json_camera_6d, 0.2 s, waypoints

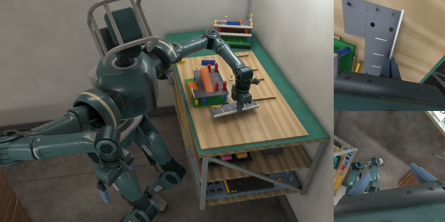R -149 234 978, 4 75 66, -54 57 -62, 110. L 354 -8 1522, 4 75 66, 30 62 -72, 3. Base. Camera 1071, -4 -75 -66
{"right": {"position": [-0.149, 0.234, 0.978], "rotation": [0.841, 0.329, -0.430, -0.540, 0.571, -0.618], "gripper": 0.110}, "left": {"position": [0.354, -0.008, 1.522], "rotation": [0.953, -0.231, 0.198, 0.301, 0.625, -0.720], "gripper": 0.003}, "base": [0.000, 0.000, 0.000]}

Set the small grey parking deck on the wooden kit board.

{"right": {"position": [-0.149, 0.235, 0.978], "rotation": [0.841, 0.329, -0.430, -0.540, 0.572, -0.618], "gripper": 0.110}, "left": {"position": [0.330, 0.019, 1.509], "rotation": [0.985, -0.146, 0.096, 0.168, 0.650, -0.741], "gripper": 0.000}, "base": [0.000, 0.000, 0.000]}
